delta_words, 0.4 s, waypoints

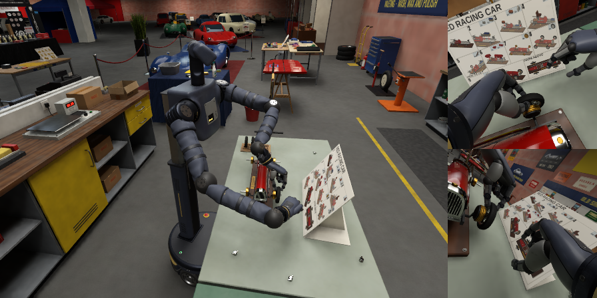R 284 803 839, 34 85 40, 57 -53 63, 35, tips 15 13 124, 14 81 126, 6 43 74, -10 40 66, -22 39 59. L 252 782 974, 0 94 -35, -99 5 14, 4, tips 15 -32 124, 16 -60 126, 7 -44 68, -10 -40 60, -21 -40 54. Base. Camera 892, -1 49 87, 100 3 0

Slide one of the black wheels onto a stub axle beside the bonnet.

R right 0t500500500i500500500m500500500r500500499l501500499 L left 5 away 1 tipaway 0 close 4t502485495i502515495m500500496r500499497l500499497 B500500500
